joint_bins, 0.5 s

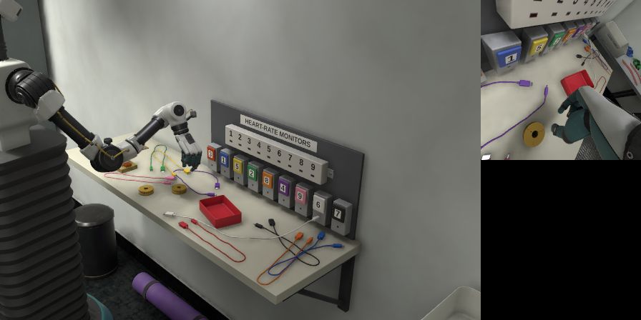R joints 25 25 89 -2 -112 73, 449 -449 982, -8 22 -97, 9 -97 -23, 13, tips 15 27 125, 15 66 125, 7 43 74, -10 40 66, -21 39 60. Torso joints 445. Base. Camera -857 -1763 1829, 71 57 -41, 63 -78 1

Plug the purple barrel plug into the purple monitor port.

120 125 128 100 124 189 33 128 128 128 128 128 128 128 128 128 128 128 128 128 128 128 128 128 128 128
